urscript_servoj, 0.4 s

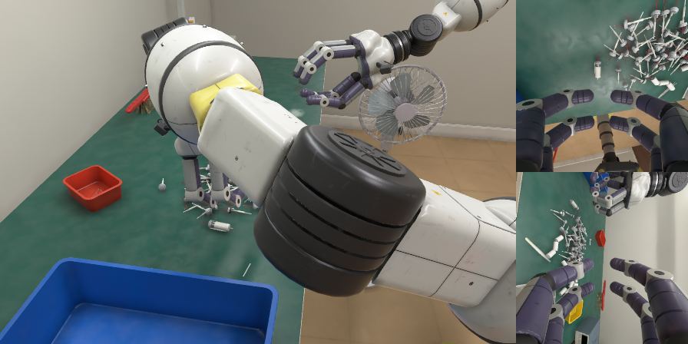R joints 146 27 -135 119 3 -15 134, 764 33 249, 62 71 -34, 27 22 94, 35, tips 30 -30 234, 29 30 235, -29 30 235, -29 -30 234. L joints 129 43 -121 80 -48 93 -40, 727 398 127, -18 -22 -96, 35 -92 15, 31, tips 30 28 210, 29 -28 211, -29 -27 210, -29 28 210. Torso joints 352. Camera 249 948 663, 50 -67 -56, -80 -60 0
servoj([2.5407, 0.4782, -2.3547, 2.0735, 0.0485, -0.2641, 2.3430]) # right
rq_move(211) # right
set_thumb([0.030, -0.030, 0.234]) # right
set_index([0.029, 0.030, 0.235]) # right
set_middle([-0.029, 0.030, 0.235]) # right
set_ring([-0.029, -0.030, 0.234]) # right
servoj([2.2481, 0.7482, -2.1169, 1.3976, -0.8317, 1.6147, -0.6972]) # left
rq_move(216) # left
set_thumb([0.030, 0.028, 0.210]) # left
set_index([0.029, -0.028, 0.211]) # left
set_middle([-0.029, -0.027, 0.210]) # left
set_ring([-0.029, 0.028, 0.210]) # left
set_torso([0.352])

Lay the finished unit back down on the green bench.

servoj([2.5427, 0.4777, -2.3554, 2.0732, 0.0496, -0.2625, 2.3433]) # right
set_middle([-0.029, 0.030, 0.234]) # right
servoj([2.2682, 0.7272, -2.1083, 1.3586, -0.8127, 1.6618, -0.7007]) # left
rq_move(215) # left
set_ring([-0.029, 0.027, 0.210]) # left
